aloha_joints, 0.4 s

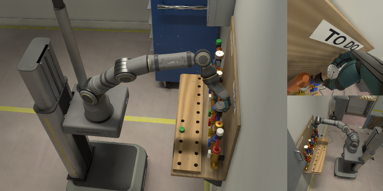R joints 16 38 29 49 -51 73 56, 634 -90 323, 2 -6 -100, 69 -73 6, 35, tips 13 14 105, 20 62 105, 5 62 105. Torso joints 452. Base. Camera 516 -925 1348, -15 64 -76, 99 15 -7
[0.272, 0.670, 0.510, 0.854, -0.894, 1.273, 0.973, 0.44, 0.013, 0.014, 0.105, 0.020, 0.062, 0.105, 0.005, 0.062, 0.105, 0.452, 0.000, 0.000, 0.000]

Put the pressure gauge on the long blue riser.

[0.274, 0.668, 0.507, 0.866, -0.892, 1.264, 0.978, 0.48, 0.013, 0.012, 0.105, 0.020, 0.065, 0.106, 0.005, 0.064, 0.105, 0.452, 0.000, 0.000, 0.000]
